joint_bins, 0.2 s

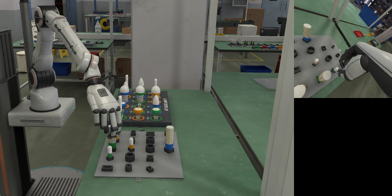R joints 49 17 102 -13 29 1, 496 -483 125, 0 1 -100, 60 -80 -1, 27, tips 21 42 176, 34 91 178, 9 91 178, -14 57 94, -30 55 85. Torso joints 418. Base. Camera 678 -1632 662, -3 95 -32, 100 3 1

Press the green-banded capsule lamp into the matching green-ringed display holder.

130 136 130 131 116 129 51 128 128 128 128 128 128 128 128 128 128 128 128 128 128 128 128 128 128 128
